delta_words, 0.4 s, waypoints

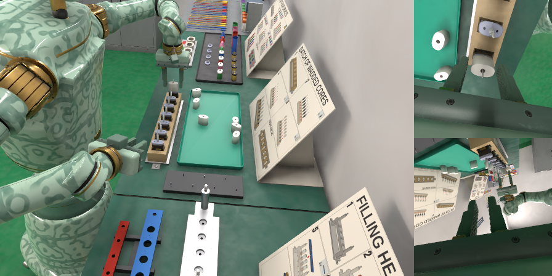R -141 512 640, 31 33 89, -94 -1 33, 18. L -92 586 1095, 1 100 0, -100 1 8, 47. Base. Camera 678, 3 60 80, 100 -5 0

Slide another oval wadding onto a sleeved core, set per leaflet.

R right 0 L right 2 up 33 away 2 ccw 1
